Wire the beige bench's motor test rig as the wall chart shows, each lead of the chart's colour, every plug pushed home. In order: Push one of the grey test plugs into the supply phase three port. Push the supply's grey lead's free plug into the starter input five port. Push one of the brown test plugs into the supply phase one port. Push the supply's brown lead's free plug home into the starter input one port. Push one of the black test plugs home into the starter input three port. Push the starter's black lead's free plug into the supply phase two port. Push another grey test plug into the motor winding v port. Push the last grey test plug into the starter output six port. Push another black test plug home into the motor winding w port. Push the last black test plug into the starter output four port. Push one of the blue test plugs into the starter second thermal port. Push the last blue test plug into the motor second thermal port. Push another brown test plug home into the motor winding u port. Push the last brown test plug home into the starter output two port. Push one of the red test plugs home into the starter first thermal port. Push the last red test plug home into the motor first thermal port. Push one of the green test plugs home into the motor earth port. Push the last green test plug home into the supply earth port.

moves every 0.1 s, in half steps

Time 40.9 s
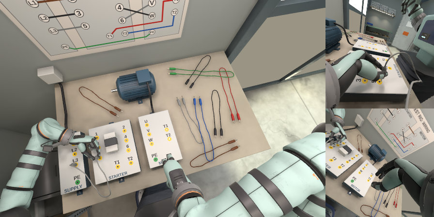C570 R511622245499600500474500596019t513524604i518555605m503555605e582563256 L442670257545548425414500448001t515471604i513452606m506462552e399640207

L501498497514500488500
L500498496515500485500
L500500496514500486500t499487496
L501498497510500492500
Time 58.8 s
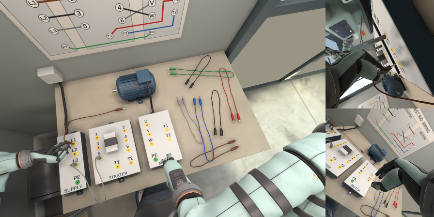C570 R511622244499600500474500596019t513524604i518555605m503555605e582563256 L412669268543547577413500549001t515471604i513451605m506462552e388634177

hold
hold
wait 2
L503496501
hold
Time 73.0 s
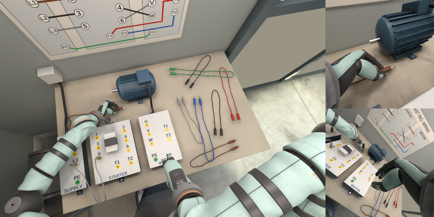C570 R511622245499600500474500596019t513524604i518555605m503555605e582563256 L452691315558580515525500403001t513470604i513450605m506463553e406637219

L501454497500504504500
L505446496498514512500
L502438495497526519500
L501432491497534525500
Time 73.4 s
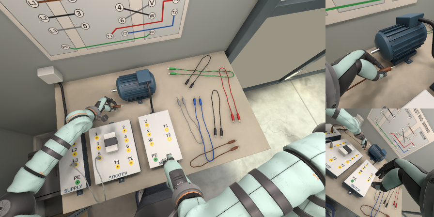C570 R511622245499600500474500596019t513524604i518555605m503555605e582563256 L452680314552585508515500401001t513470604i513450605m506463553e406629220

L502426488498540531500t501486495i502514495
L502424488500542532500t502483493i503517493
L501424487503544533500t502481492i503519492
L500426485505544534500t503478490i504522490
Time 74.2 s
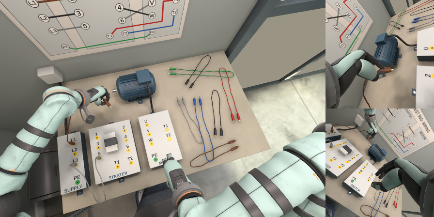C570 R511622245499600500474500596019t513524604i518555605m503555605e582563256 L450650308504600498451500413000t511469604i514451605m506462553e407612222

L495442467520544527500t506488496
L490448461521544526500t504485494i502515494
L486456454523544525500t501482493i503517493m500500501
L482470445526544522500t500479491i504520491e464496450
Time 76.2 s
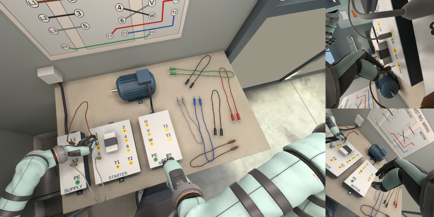C570 R511622245499600500474500596019t513524604i518555605m503555605e582563256 L436669275520559579403500525001t513470604i513450605m506462553e389639178

hold
hold
hold
hold
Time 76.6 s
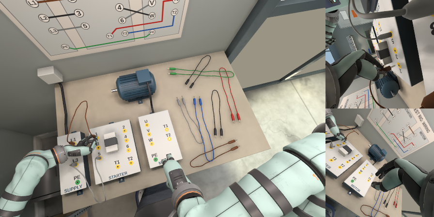C570 R511622245499600500474500596019t513524604i518555605m503555605e582563256 L436669275520559579403500524001t513470604i513450605m506462553e389639178

L501500497502500499500
L496504495504500498500
L494506496506500498500
L496506495508500499500
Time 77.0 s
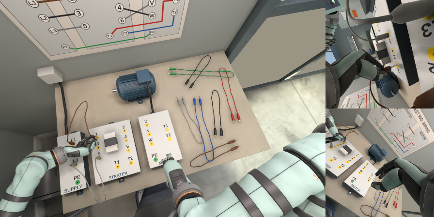C570 R511622244499600500474500596019t513524604i518555605m503555605e582563256 L435671275521556580403500525001t513470604i513450605m506462553e389641176

L498504496
L504502500
L508502503
L509502505
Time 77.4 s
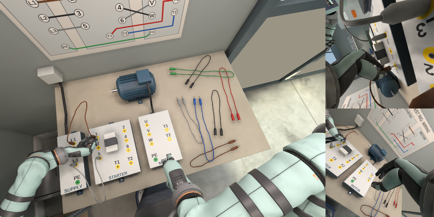C570 R511622245499600500474500596019t513524604i518555605m503555605e582563256 L435672275520555581403500524001t513470604i513450605m506462553e390643176

hold
L504500498
L501502497
L501502497
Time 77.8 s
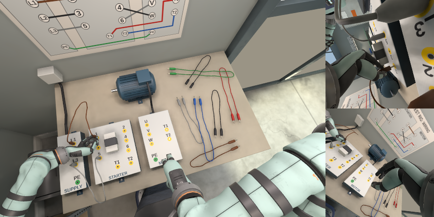C570 R511622244499600500474500596019t513524604i518555605m503555605e582563256 L436673276520555581403500524001t513470604i513450605m506462553e390643176

L501502497t502488496
Lt503487495i503514494
Lt503484494i503517493
Lt503481492i503520491
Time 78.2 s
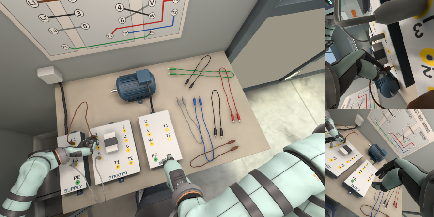C570 R511622244499600500474500596019t513524604i518555605m503555605e582563256 L436673275520554581403500524001t513470604i513450605m506462553e390644176

Lt503478491i504522490
Lt504476489i504524488
L502496499t504474487i503527485
L502496499i505526486
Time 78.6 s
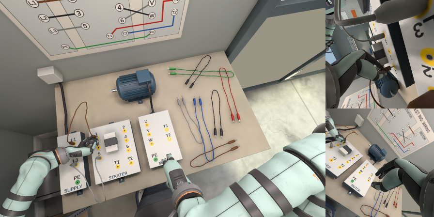C570 R511622245499600500474500596019t513524604i518555605m503555605e582563256 L436673275520555581403500524000t513469604i513451605m506462553e390644176

hold
hold
hold
hold
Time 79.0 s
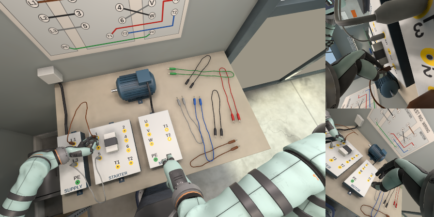C570 R511622244499600500474500596019t513524604i518555605m503555605e582563256 L436673275520555581403500524000t513469604i513451605m506462553e390643176

L502502499t504476489i505524488
L502506499t503481492i504520491
L504510498i504519492
L502512499t505477490i505523489
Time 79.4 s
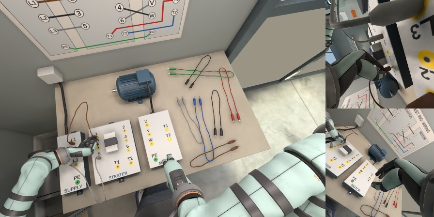C570 R511622244499600500474500596019t513524604i518555605m503555605e582563256 L436675275520554581403500524001t512469604i513450605m506462553e390644176

L500514500t506473487i506527486
L500514500t507470484i507530483
L500514500t507467480i507533479
L500516500t509464477i509536476
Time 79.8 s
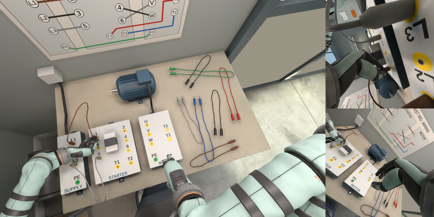C570 R511622244499600500474500596019t513524604i518555605m503555605e582563256 L436676275521554582403500524000t511468603i513450605m506462553e391646176

L501516502t507464477i508536476
hold
L501510502
L500504500
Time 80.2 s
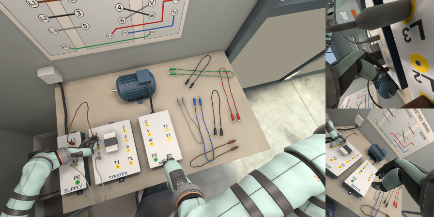C570 R511622244499600500474500596019t513524604i518555605m503555605e582563256 L436676275521554581403500524000t508468603i513450605m506462553e391646176

hold
hold
hold
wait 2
L501502502t505481492i504521491
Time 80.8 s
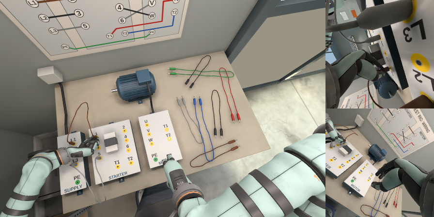C570 R511622244499600500474500596019t513524604i518555605m503555605e582563256 L436676275521554581403500525000t509468603i513450605m506462553e391646176

L501498502t499500500i500501500
Lt500501500i500499500
Lt500501500i500499500
Lt500501499i500499499
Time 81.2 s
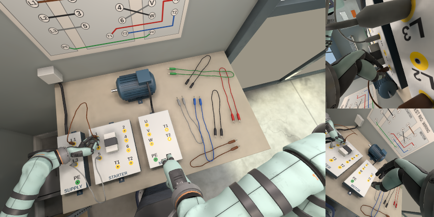C570 R511622245500600500474500596019t513524604i518555605m503555605e582563256 L435676276521555581403500525003t508470604i513447605m506462553e391646176

Lt500502500i500498500
Lt502508500i500494499m500502503
Lt504509501i500494500m500501503
Lt504506501i500497500m500502506
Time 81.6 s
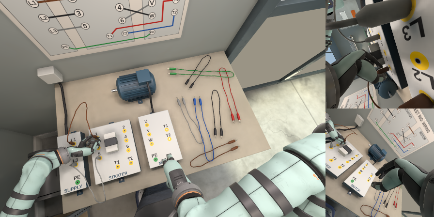C570 R511622244499600500474500596019t513524604i518555605m503555605e582563256 L435676276520555581403500524012t511477604i513442605m506463555e391646176

Li500501501m499501506
Lm499500505
Lm500499504
L502494495m500500502
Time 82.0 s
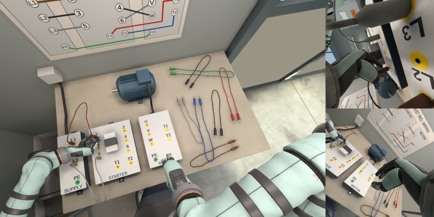C570 R511622245499600500474500596019t513524604i518555605m503555605e582563256 L435676276520555581403500524012t512478604i513444606m505463561e391646176

L498488484m500500502
L496480474494500502500
L498472475476500505500
L499468483461500510500
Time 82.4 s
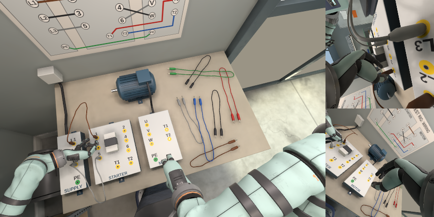C570 R511622244500600500474500596019t513524604i518555605m503555605e582563256 L434672271519565574403500524012t512478604i513444606m505464563e389639175

L501466491449502512500
L501462497443500515500
L502460504441500515500
L502462510441500515500
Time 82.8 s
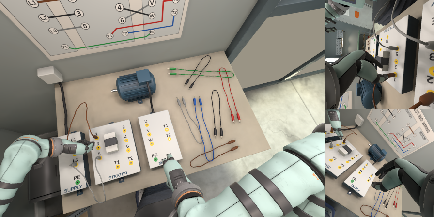C570 R511622245500600500474500596019t513524604i518555605m503555605e582563256 L434666270511591540403500525012t512478604i513444606m505464563e389627188

L501468519443500515500
L501474528446500516500
L499480535456500514500
L499488535471500508500
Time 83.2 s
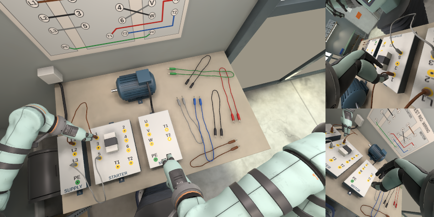C570 R511622245500600500474500596019t513524604i518555605m503555605e582563256 L433661276502600504403500525012t512478604i513444606m505464563e397621209

L499492520484500504500
hold
hold
hold
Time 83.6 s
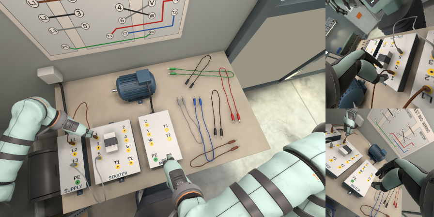C570 R511622244499600500474500596019t513524604i518555605m503555605e582563256 L432661277500600500403500525012t512478604i513444606m505464563e400619214

hold
hold
hold
hold
Lt504498500i500496500
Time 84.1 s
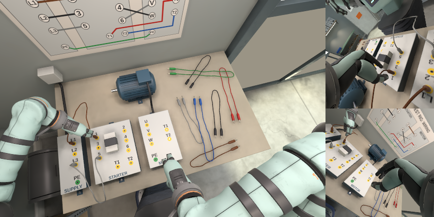C570 R511622245499600500474500596019t513524604i518555605m503555605e582563256 L432661277500600500403500525012t512478604i513444606m505464563e400620214

Lt524487498i500482500m499499512
Lt540471487i502458492m498474539
Lt540457474i506446481m498430537
Lt520450463i508456479m499414514
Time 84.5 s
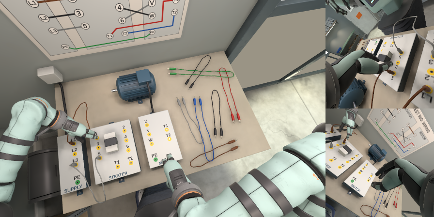C570 R511622245499600500474500596019t513524604i518555605m503555605e582563256 L432661277500600500403500525018t550456596i514407601m504443600e400620214

Lt499457466i508474482m500432490
Lt488473479
Lt491488491i502502501m501492494
Lt498504506i499533516m500520511
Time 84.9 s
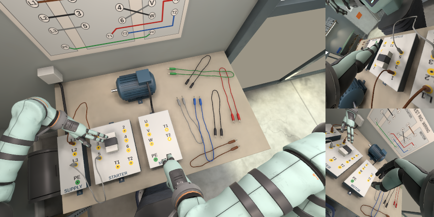C570 R511622245499600500474500596019t513524604i518555605m503555605e582563256 L432661277500600500403500525022t550414562i522382584m504376591e400620214

Lt498514514i496571505m500567510
Lt490523520i495577471m501587477
Lt479525517i497551455m501568454
Lt482520512
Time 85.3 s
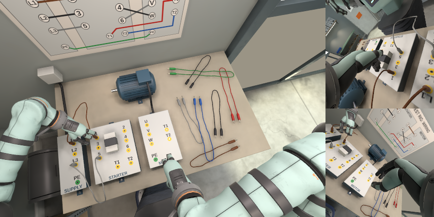C570 R511622245499600500474500596019t513524604i518555605m503555605e582563256 L432661277500600500403500525000t541433581i517464569m504462579e400620214

Lt488511505m500505478
Lt497504501i500500495
Lt499502501m500500495
L504510498t499501500m500499496
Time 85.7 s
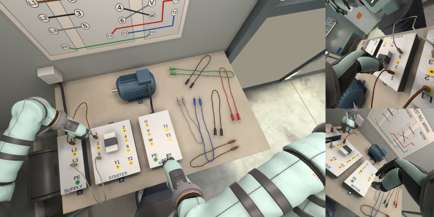C570 R511622245499600500474500596019t513524604i518555605m503555605e582563256 L432661277500600500403500525000t530444586i517465554m504467557e400620214

L504532498
L504544498
L502546499501500502500t500501499
L501540497t500500499e503516503
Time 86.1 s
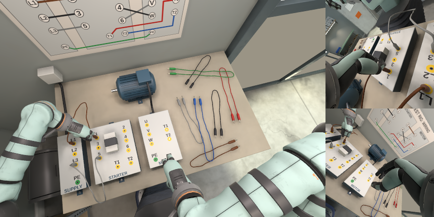C570 R511622245499600500474500596019t513524604i518555605m503555605e582563256 L432670277500600500403500525000t529445586i517465553m504466554e401625214

L503532497
L503526497
L503520497
L503514497
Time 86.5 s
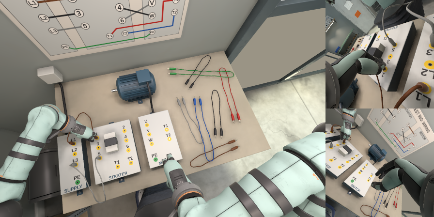C570 R511622245499600500474500596019t513524604i518555605m503555605e582563256 L432676277500600500403500524000t529445586i517465553m504467552e401627214

L503514497m500499502
L504514498
L502516499
L501520497i500499501m500499503
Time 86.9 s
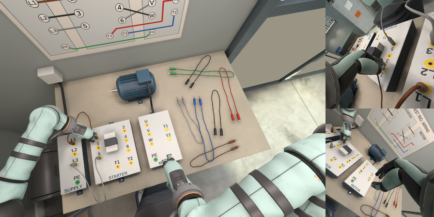C570 R511622244499600500474500596019t513524604i518555605m503555605e582563256 L433677277501600500403500525000t529445586i517465553m504467552e401628214

L501526497
L500528500
Lm500499504
hold
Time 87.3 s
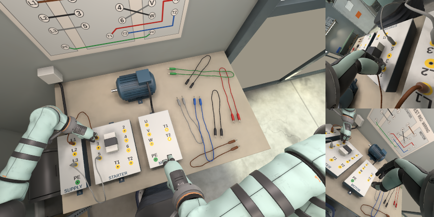C570 R511622244499600500474500596019t513524604i518555605m503555605e582563256 L433678277502600501403501524000t529445586i517464553m505467552e401629215

Lm500498504
Li501500501
L502516495500500504500
hold
hold
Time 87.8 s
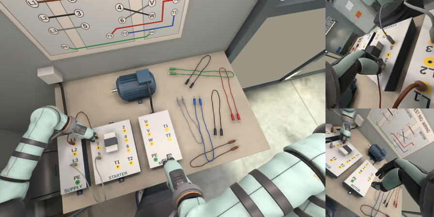C570 R511622244499600500474500596019t513524604i518555605m503555605e582563256 L432679277501600500403501524000t529445586i517464553m505466553e401629215

L503500497m499498504
L503480497
L505454496
L505434496i501501500
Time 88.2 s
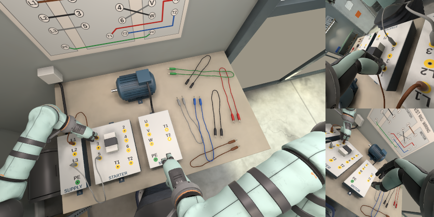C570 R510622245500600500474500596019t513524604i518555605m503555605e582563256 L432675277500600500403500524000t529445586i518464554m504465557e401626214

L505426496i500501500m500501499
L503430497m500502497
L502458499
hold
